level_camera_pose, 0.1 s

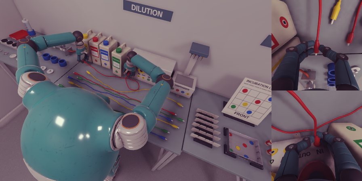R -1 734 786, -8 95 30, -90 -20 38, 4, tips 0 -13 144, 12 4 144, -12 13 146. L -378 718 900, -7 99 12, -54 7 -84, 9, tips 0 13 144, 12 -13 146, -12 -13 146. Base. Camera 784, 6 76 64, 100 -8 0
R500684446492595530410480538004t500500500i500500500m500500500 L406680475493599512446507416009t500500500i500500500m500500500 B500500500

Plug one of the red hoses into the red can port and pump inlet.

R500684446492595530410480538000t500530481i500478487m500472486 L407677473496599514431507428000t500471482i500525487m500525487
